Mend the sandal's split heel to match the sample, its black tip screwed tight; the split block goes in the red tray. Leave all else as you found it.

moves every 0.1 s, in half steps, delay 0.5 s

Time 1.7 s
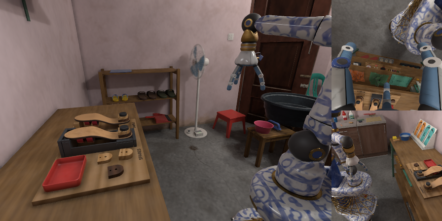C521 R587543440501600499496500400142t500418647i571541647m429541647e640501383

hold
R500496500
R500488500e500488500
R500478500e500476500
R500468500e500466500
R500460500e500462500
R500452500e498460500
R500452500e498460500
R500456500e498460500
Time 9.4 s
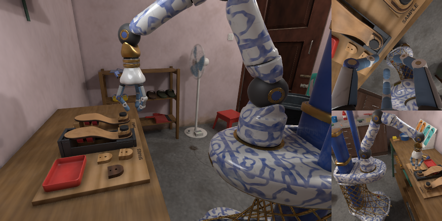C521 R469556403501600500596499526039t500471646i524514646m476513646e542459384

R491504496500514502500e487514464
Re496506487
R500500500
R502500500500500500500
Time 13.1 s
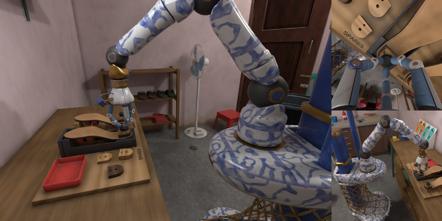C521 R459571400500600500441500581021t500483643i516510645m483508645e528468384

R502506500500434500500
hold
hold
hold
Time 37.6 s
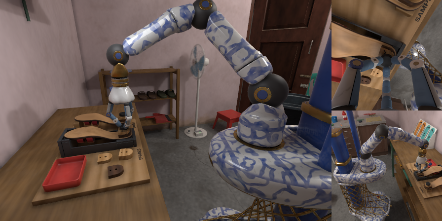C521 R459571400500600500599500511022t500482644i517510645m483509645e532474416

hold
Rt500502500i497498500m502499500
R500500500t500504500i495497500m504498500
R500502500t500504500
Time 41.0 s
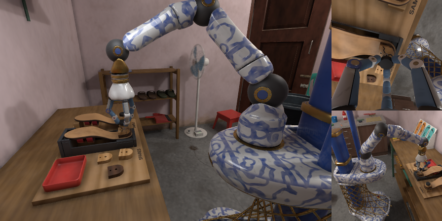C521 R460566397500600500600500493029t500476646i518510646m480511646e534471413

R534540441500588500500
R528564452500572498500t500507497
R517576470498544498500i492495497m509494496
R508574486498520500500
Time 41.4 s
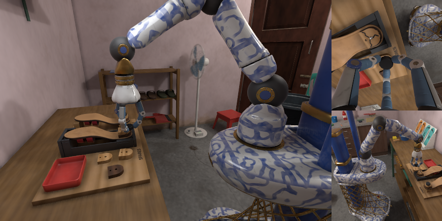C521 R468566384500600500572500431029t500476646i518510646m480511646e538464401

R503552495t500508497i491495496m510494495
R500526498t500506498i493496497m508495496
R500510500t500502499i498499499m503498499
R500504500500500500500t500499500i501500500m499500500
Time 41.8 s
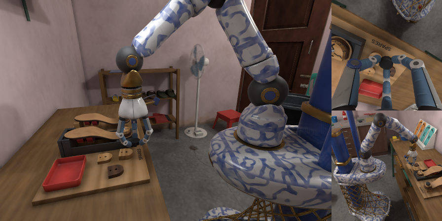C521 R475575370500600501514501401029t500476646i518510645m480511646e537463392

Rt500499500i501501500m499501500
R500500502t500498500i501501500m498501500
Rt500498500i502501500m498501500
R500500500t500496500i503502500m497502500
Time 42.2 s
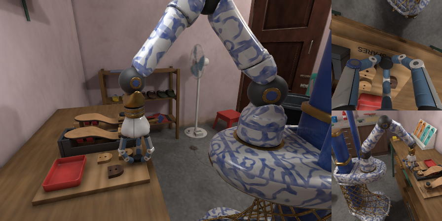C521 R476587368500600500505500400029t500476646i518510646m480511646e530467391

Rt500496500
hold
R500498500t500499500
R500492500
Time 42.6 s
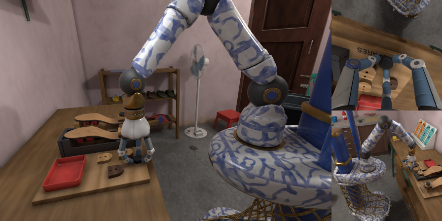C521 R476587368500600500505500400033t500475646i520511646m478512646e530467391

R500484500t500498500i504502500m497502500
R499462504500502500500t500494500i507504500m494504500
R494438511500504500500
R481428532500508500500
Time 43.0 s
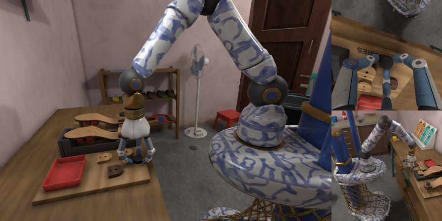C521 R476587368500600500505500400039t500471646i523513646m476514646e530467391

R468432557500516500500i503502500
R452452582500524500500
R443474598500528500500
R445490598500526500500
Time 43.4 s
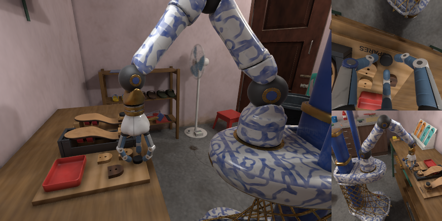C521 R476583369500600500504500400045t500469646i526515646m473515646e533465391

R452496584500522500500
R468498557502516500500
R483500530502508502500
R494500511500504502500
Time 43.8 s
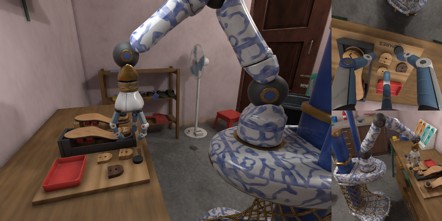C521 R470569381500600500492500400054t500465646i530518646m470518646e537463394

hold
hold
hold
R498522500
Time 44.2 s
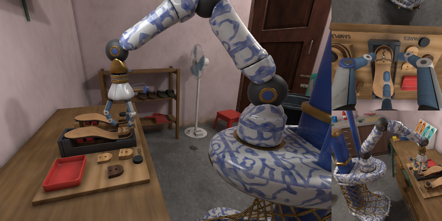C521 R459567399501600500476500403055t500465646i531518646m470518646e532468401

R498542500
R498540500
R500526498t500502500i499499500m502499500
R500514498t500504500i497498500m504498500
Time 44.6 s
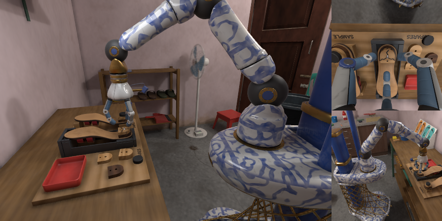C521 R459567400500600500474500403055t500465646i531518646m470518646e532468401

R500508500e497504507
Rt500504500i497498500m504498500e499502508
Rt500504500i497498500m503498500
Ri497498500
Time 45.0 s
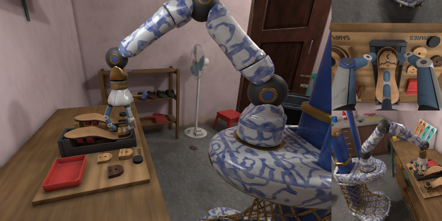C521 R458574400500600500474500403055t500465646i531518646m470518646e529470402

Ri497498500
R500498500t500505498i492496497m508495497
R500490500t500513495i482490493m518490492
R500482500t500519492i476486488m524486487
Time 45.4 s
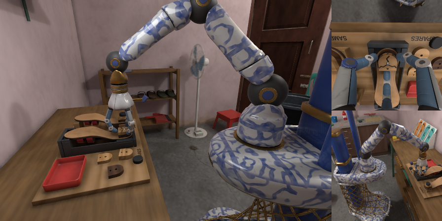C521 R458576400500600500474500403047t500469646i528516646m473516646e528471403

R500466500t500517493i478487489m522488489
R497456496500504500500i479488490m521489490
R486466480500514500500t500515494i480489491m520489491
R472482458500524500500m519490491
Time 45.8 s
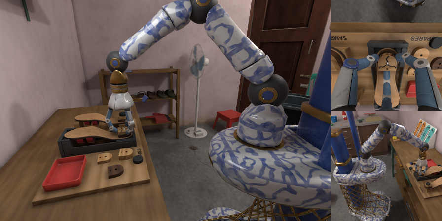C521 R458576400500600500474500403041t500472646i526515646m475514646e528471403

R455494433500540498500i481489491
R442498415500554498500t500514494
R436500404500560500500
R435502400500560502500
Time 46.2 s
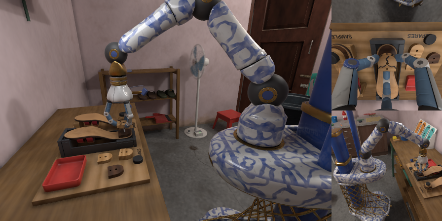C521 R458568399500600500471500404039t500473645i525514646m477513645e531469402

R435506402498560502500
R433516402498562500500
R439528411498556500500
R448538424500548502500
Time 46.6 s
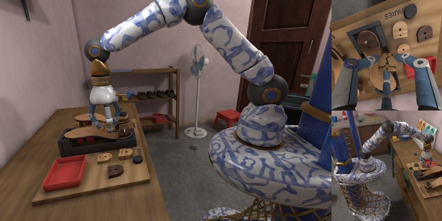C521 R446567384501600500441501419039t500473645i525514646m476513645e523473394

R467530451500532502500
R481518475498518502500
R493506493
R498502498
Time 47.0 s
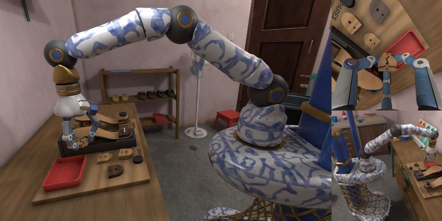C521 R431569362501600500411501455039t500473645i525514646m476513645e510487380

hold
hold
hold
hold
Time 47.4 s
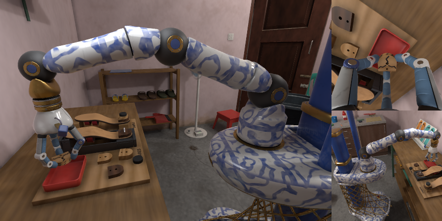C521 R425575353501600500403501475039t500473645i525514646m476513645e503501371

R498520500
R496542499500498500500
R496544499
R500534500t500511496i486491494m515493494
R502526500t500504499i495497499m505498499
R500518500t500499500i501500500m499500500
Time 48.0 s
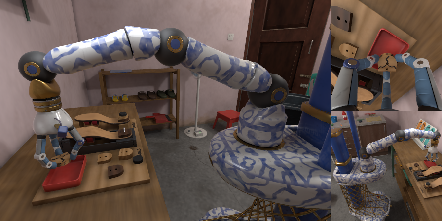C521 R425575352500600500403500474039t500473645i525514646m476513645e503501371

R500510500t500499500i501501500m499500500
Rt500498500m499500500
hold
hold
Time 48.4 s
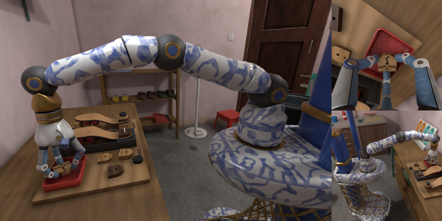C521 R424584352500600500404501473039t500473645i525514646m476513645e502505371

hold
R500492500
R500482500t500499500i501501500m498501500
R500466500t500497500i503502500m497502500
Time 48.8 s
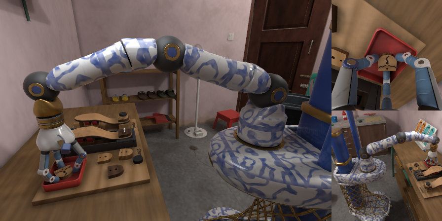C521 R424586352500600500404500474044t500471646i527515646m475514646e501506371

R505454503500498500500
R517462513500486500500t500497500m497502500
R532478529500470500500t500497500m497502500
R556490549500446500500
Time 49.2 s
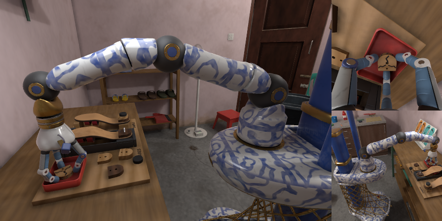C521 R424586352500600500404500474044t500470646i527515646m475514646e501505371

R575498564502428500500t500498501
R579500567502426500500
R572502560500432500500m499501501
R550508540500454498500i501501501
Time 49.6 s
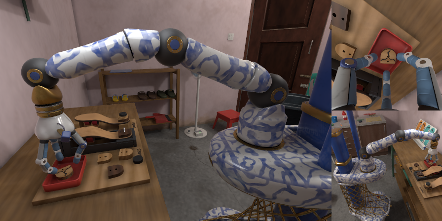C521 R426578353500600500405500469051t500467646i530517646m472516646e504500372

R526510520502476498500
R509508506502490498500
hold
hold
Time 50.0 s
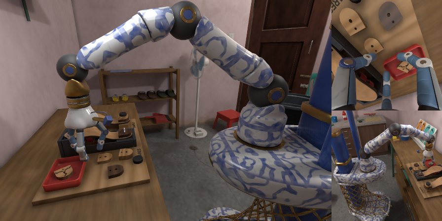C521 R440577366499600500430500429054t500464647i530517646m469517646e514482383

hold
R502518502500498500500
R505534503500494500500
R502534502
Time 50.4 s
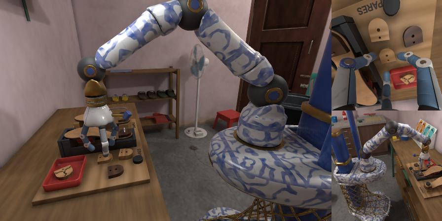C521 R448579372500600500449500414056t500464647i532518647m468518647e518477388

R500526500500498500500
R500520500
R500514500t500503500i497498500m503498500
R500508500t500506500i495497500m505497500
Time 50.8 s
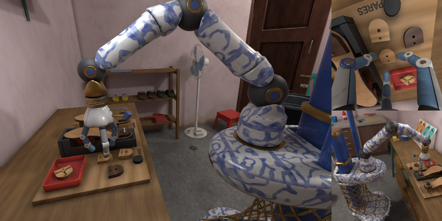C521 R448580372500600500450500414056t500464647i532518647m468518647e517478388

hold
R500508502t500505500m506498500
Ri494498500m506497500
hold
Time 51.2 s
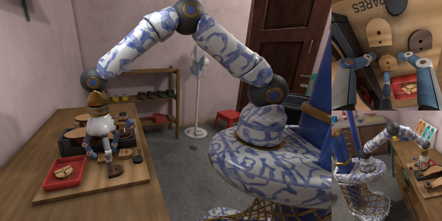C521 R448587372500600500452500412056t500464647i532518647m468518647e515481388

Ri494497499m505498499
Ri493497499m505498499
R502506502t500505498i491496497m509496497
R500504502t500516493i478488491m522488490
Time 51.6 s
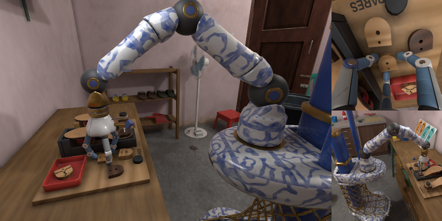C521 R448587372500600500452500412049t500471647i531517647m470516647e515481389

R498500502t500525488i468482483m529483483
Rt500520492i474485488m524486488
Rt500514495i481489493m517491493
Rt500512496i484490494m515492494
Rt500511496i485490494m514493494
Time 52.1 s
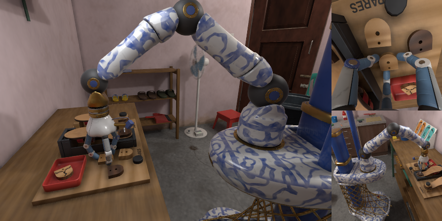C521 R449587372500600500452500412043t500473646i529516646m475514646e515481389

Rt500510496i486490495m513493495
Ri487491495m512494495
Rt500509497i488492496m511494496
hold
R500496500i488492496
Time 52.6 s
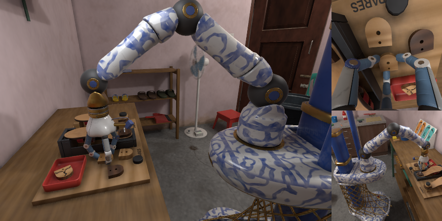C521 R448587372500600500452500412040t500475646i527516646m476513646e515481388

R500492500t500509497i489492496m510495496
R502478502t500508497i489493496
R502456502m509495497
R502436510500498500500i490493496
R505424528500496500500
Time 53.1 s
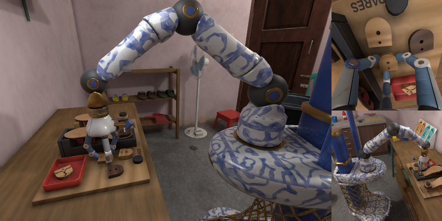C521 R448587372500600500452500412040t500474646i527516646m476513646e515481388

R510424553500496500500
R517432582500494500500
R520450598500492500500e537478546
R517472594500492498500
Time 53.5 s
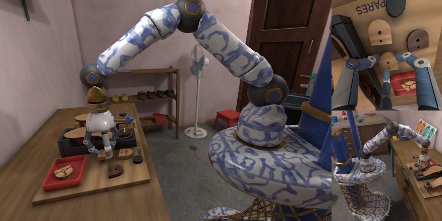C521 R449582372500600500452500412041t500474646i528516646m476513646e517478389

R514488577502494498500
R508496545
R506500519
R501500508
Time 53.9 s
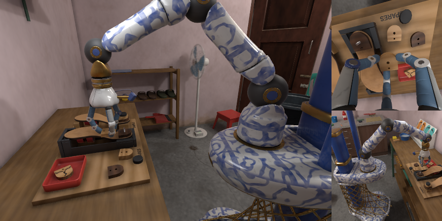C521 R451566384500600500455500411041t500474646i528516646m476513646e526471393

hold
hold
hold
hold
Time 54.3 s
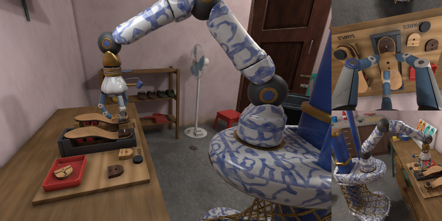C521 R454562400500600500459500409041t500474646i528516646m476513646e530469400

R508522501500498500500
R516542499
R516542499
R514534499
R508526501
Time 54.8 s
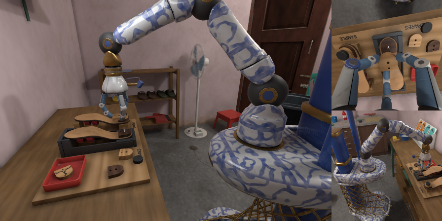C521 R454562401500600500459501409041t500474646i528516646m476513646e530469401

R502518502
R500514500
R500516500
R500516500
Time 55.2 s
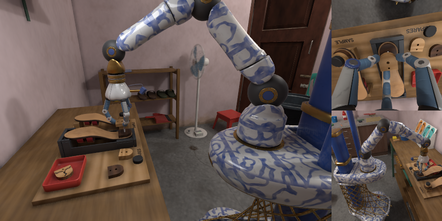C521 R457569401501600500460501409041t500474646i528516646m476513646e530469401

R500514500
R500508500
hold
hold
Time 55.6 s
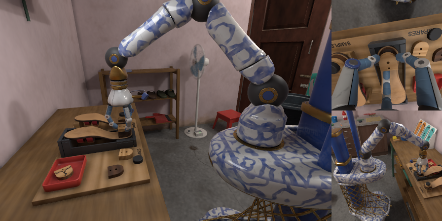C521 R458573401500600500460501409041t500474646i528516646m476513646e529470402

R500500500500502500500t500504499i495496499m505497499
R500500500500504500500t500499500i499500500m501500500
Ri501500500m499500500
R500500500t500499500i501501500m499501500
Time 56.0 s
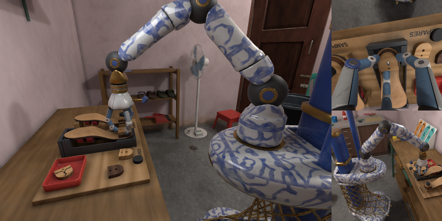C521 R458576401500600500460501409041t500474646i527516646m476513646e528471402

R500492500t500498500i502501500m498501500
R500482500t500501500i499500500m500500499
R504476497t500499500i501501500m499501500
R508476488500496500500t500497500i499500500m498501500
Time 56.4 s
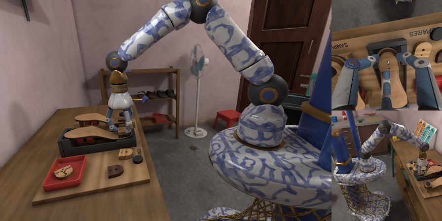C521 R458576401500600500458501409043t500473646i528516646m476514646e528471402

R520484464500486500500t500496500
R536494439500474500500i498499500
R549504414500466500500i499499500
R557514402500462500500
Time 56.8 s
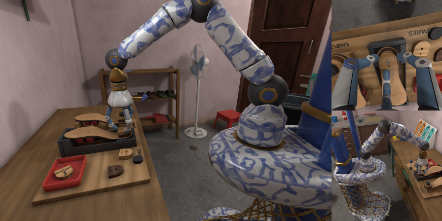C521 R458574401500600500458501409045t500472646i529517646m474515646e529471402

R556528404500462498500
R548536418500466498500
R533530445498476500500
R517518472498488500500
